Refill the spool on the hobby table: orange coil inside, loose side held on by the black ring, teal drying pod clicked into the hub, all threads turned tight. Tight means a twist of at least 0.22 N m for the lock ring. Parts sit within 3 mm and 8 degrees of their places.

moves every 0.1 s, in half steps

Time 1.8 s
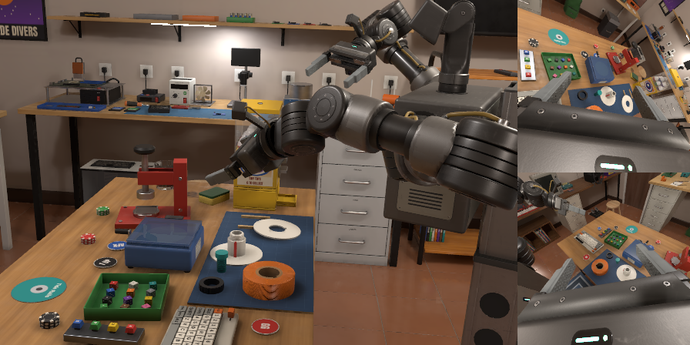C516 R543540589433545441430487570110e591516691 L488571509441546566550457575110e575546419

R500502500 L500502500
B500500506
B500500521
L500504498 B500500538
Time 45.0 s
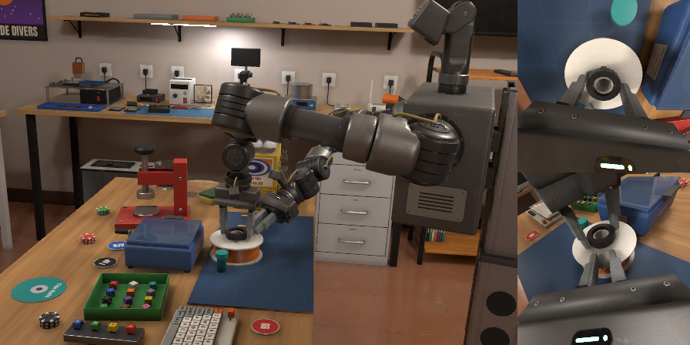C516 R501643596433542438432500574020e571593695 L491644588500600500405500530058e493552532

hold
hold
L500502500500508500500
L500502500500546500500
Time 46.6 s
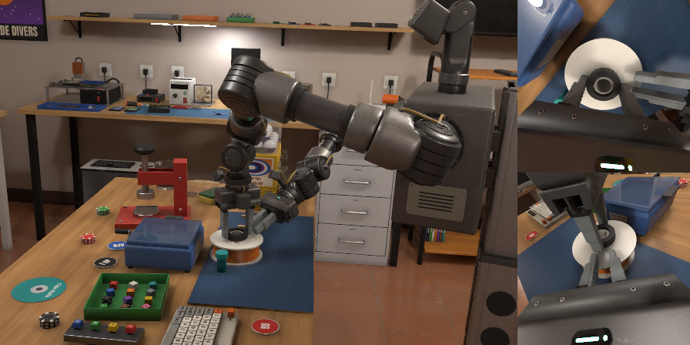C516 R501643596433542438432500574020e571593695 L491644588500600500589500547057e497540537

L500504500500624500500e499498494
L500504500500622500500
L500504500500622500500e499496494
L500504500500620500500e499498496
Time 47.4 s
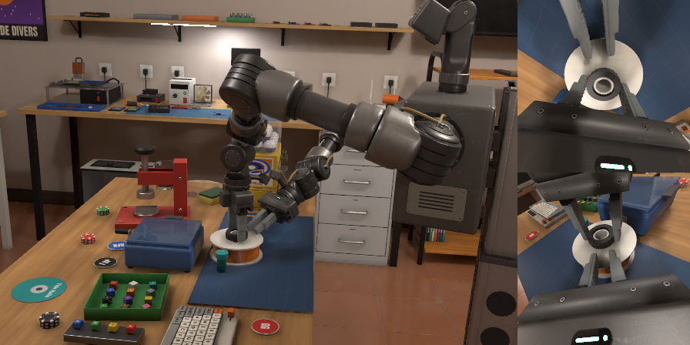C516 R501643596433542438432500574020e571593694 L491644588501600500538500408057e497540537

L498504500500614500500
L498502500500576500500
hold
L498502500500506500500
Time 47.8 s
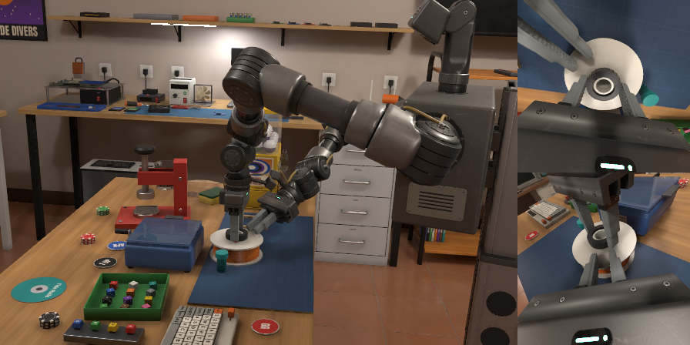C516 R501643596433542438432500574020e571593694 L491644588500600500485500401057e499537540

hold
hold
L498502500500500500510
L498502500500500500509
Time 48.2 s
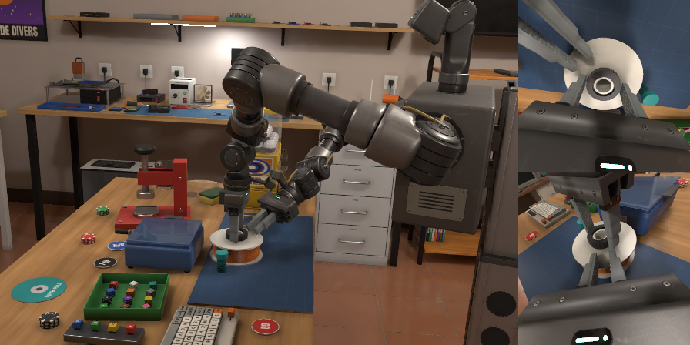C516 R501643596433542438432500574020e571593694 L491644588500600500485500401067e499536540

hold
hold
L502504502500476500500
L502504502500432500500
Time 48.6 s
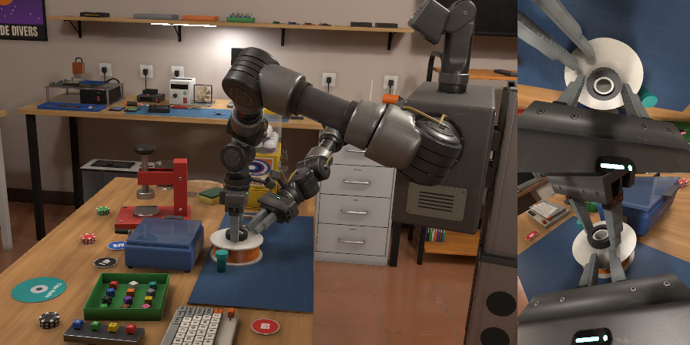C516 R501643596433542438432500574020e571593694 L491644588500600500495500400066e499537539

L500504500500394500500
L498502500500380500500
L498502500500378500500
L500504500500378500500
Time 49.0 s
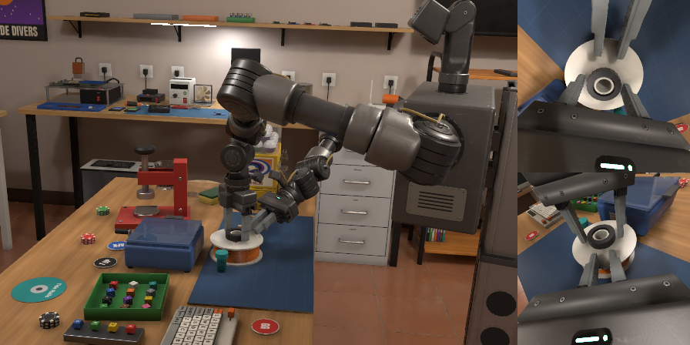C516 R501643596433542438432500574020e571593694 L491644588500600500568500427066e496542536

L500502500500378500500
L500502500500378500500
L498502500500380500500e494512487
L498504500500380500500
